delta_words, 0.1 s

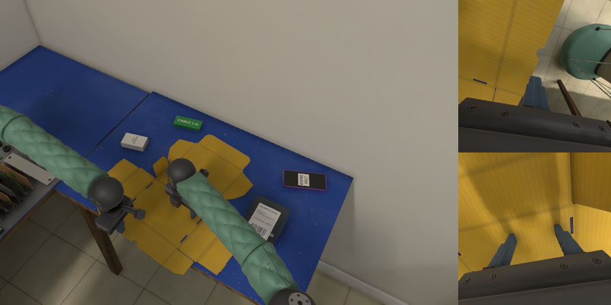R -98 1139 661, 0 100 0, 80 0 -60, 70. L -286 1098 561, 0 100 1, -46 1 -89, 0. Base. Camera 1154, 4 78 62, 100 -5 0

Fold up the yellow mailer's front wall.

R right 1 down 12 near 1 tipaway 0 open 1 L right 7 down 4 near 20 cw 4 B500500501
